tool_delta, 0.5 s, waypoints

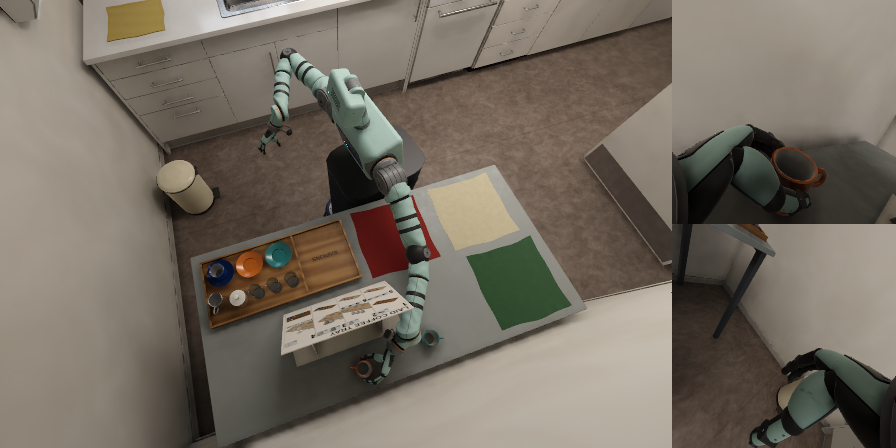R -337 1227 935, 5 100 2, -88 5 -48, 72, tips 13 -3 105, 18 81 105, 3 82 106. L 81 1180 -42, -89 44 -12, -12 3 99, 47, tips 12 -9 104, 18 -69 105, 3 -68 105. Base. Camera 2066, -2 92 40, 100 2 0

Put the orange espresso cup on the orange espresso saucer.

R500500500500500500501t500500500i500500500m500500500 L493551306500500500485t501482498i500510499m500508499 B500500500
